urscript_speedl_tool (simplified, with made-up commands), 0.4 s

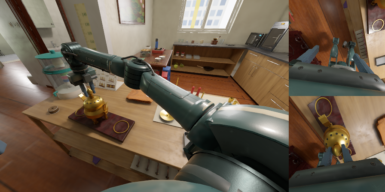R -293 291 429, 0 100 0, 59 -1 81, 30. L -299 165 44, 0 100 0, 80 0 60, 110. Base. Head -37 36. Camera 521, 0 59 81, 100 0 0

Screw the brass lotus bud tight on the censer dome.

right: speedl(in_tool([0.002, -0.001, 0.005, 0.00, 0.00, 0.05]), a=5)
right: rq_move(211)
left: speedl(in_tool([0.000, 0.000, 0.000, 0.00, 0.00, 0.00]), a=5)
left: rq_move(0)
set_base([0.000, 0.000, 0.000])
set_head([0.00, 0.00])
